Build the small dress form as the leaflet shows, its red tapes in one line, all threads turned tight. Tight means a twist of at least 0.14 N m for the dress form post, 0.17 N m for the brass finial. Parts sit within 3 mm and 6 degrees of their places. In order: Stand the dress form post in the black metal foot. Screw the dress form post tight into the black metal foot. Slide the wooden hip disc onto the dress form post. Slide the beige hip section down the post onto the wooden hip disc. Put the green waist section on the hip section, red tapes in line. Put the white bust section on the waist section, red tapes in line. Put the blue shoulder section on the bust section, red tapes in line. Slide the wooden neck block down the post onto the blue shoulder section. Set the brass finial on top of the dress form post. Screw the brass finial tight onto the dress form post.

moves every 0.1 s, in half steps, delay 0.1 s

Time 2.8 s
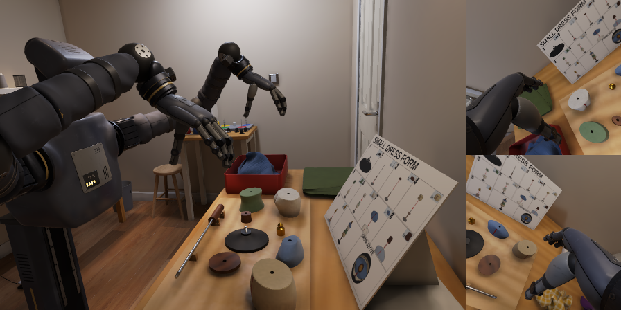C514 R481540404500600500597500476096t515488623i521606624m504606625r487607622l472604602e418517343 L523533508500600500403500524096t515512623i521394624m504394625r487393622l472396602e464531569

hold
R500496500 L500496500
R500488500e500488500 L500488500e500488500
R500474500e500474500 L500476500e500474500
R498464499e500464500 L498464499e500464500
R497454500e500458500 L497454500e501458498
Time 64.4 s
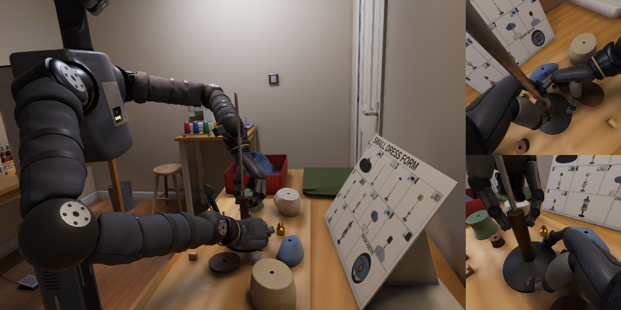C514 R502609444492574567597490523071t521503624i524588625m509590625r490540565l479539558e439547346 L502585452466592480417481553019t515470624i524437625m506436625r490459557l478459551e479520552

L504502495500572500500r500499499
L502502494500572500500
L500502493500578500500
L500502493500590500500
L498502493500600500500
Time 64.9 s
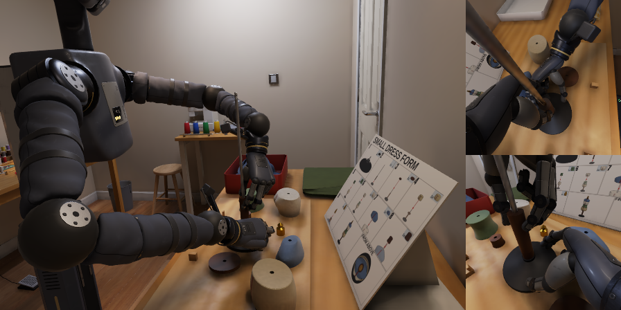C514 R502609444492574567597490523071t521503624i524588625m509590625r490540565l479539558e439547346 L502585452462592511481481596019t515470624i524437625m506436625r490458556l478459551e483522539

L498504493500604500500
L495502494500606500500
L494502495502606501500
L495502496502590501500
L498502499500548500500
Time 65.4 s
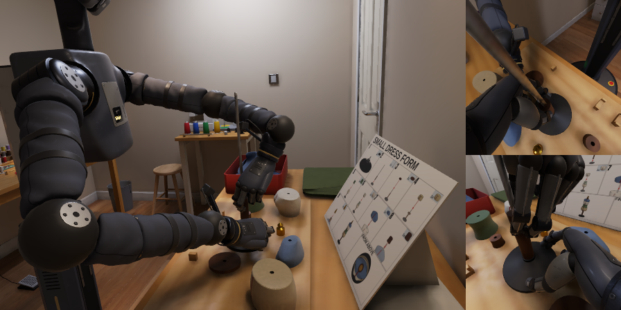C514 R502609444492574567597490523071t521503624i524588625m509589625r490540565l479539558e439547346 L501585451483592536563481576018t515471624i523438625m506437625r490458556l478459551e484524516

L499502502501514498500
L500502503
hold
L502500501500500500500
hold
L502502501
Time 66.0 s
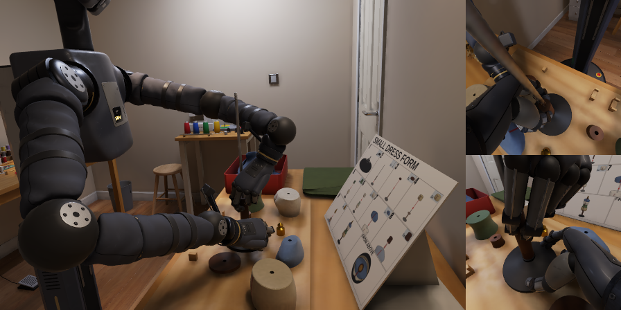C514 R502609444492574567597490523071t521503624i524588625m509589625r490540565l479539558e439547346 L501585451488592538572482567018t514471624i523438625m506437625r490458556l478459551e484523510

hold
Lt501491498i500501500m500503499r500499499
L502502501501502498500t500497500m500501500r500499500
L502502501501506498500t500501500i500499500m500499500r500501500
L502502501501506498500t500502500i500498500m500497500r500501500
L502502501501506498500t500503500i500496500m500496500
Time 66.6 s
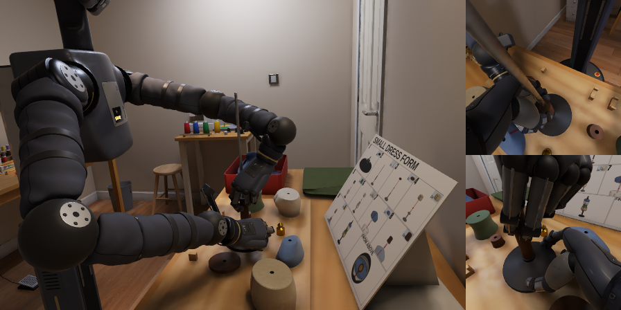C514 R502609444492574567597490523071t521503624i524588625m509590625r490540565l479539558e439547346 L501585451489592538574482564021t514473625i523437625m506436625r490458556l478459551e483523509

L503502500501508498500t500503500i500495500m500496500
L504502501
L504502501500492500500m500498500r500500503l501502502
L505502504500474500500t501500500i500499500r500501504l500502505
L505502504500442500500i500499500r500501507l500502505
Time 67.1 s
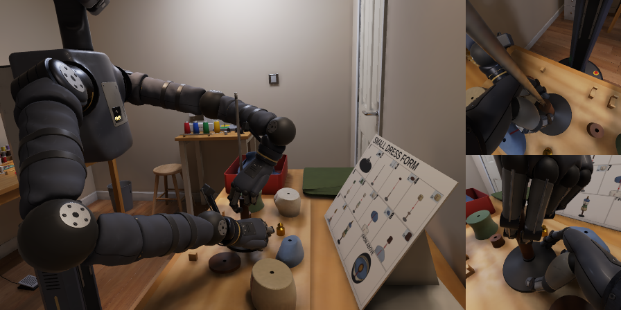C514 R502609444492574567597490523070t521504624i524588625m509590625r490540565l479539558e439547346 L501585451489592539573481565029t514476625i523432625m506431625r491458558l479460552e483523508

L508502503500412500500e503508592
L508502506498400499500r500501504e499506609
L507500508498396499500r499500502l501500502e492506611
L507500508499396502500r499500502e485500606
L504500508499400502500e483490592
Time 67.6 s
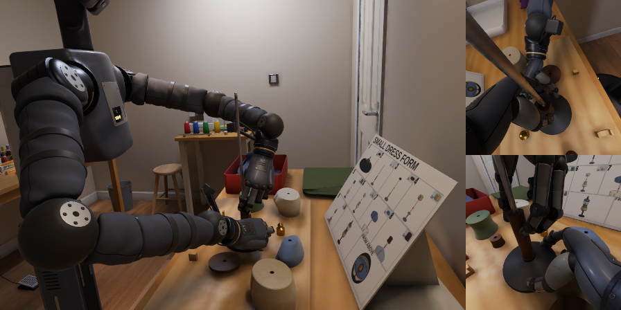C514 R502609444492574567597490523071t521503624i524588625m509590625r490540565l479539558e439547346 L502585452463592514489480597030t515476625i523431625m506431625r490460565l479461558e482525537

L502500507498408499500r500500501l500500502e485484574
L501502506498416499500
L499502504499420502500e486496542
L502500504499424502500
L500502503499422502500
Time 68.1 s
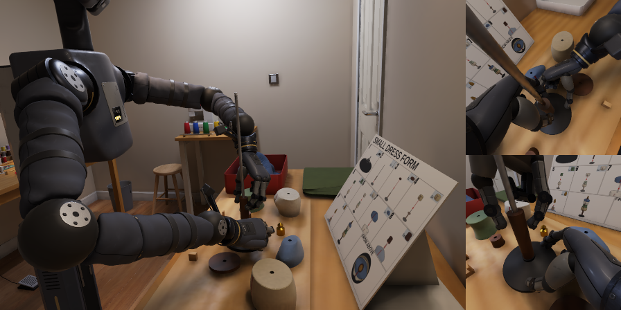C514 R502609444492574567597490523071t521503624i524588625m509590625r490540565l479539558e439547346 L501585452463592485427481565030t515476625i523431625m506431625r490460566l479461560e479522551

L499502504499418502500
L499502504500412500500
L499502504500404500500
L499502502500400500500e501548446
L496502499502398501500
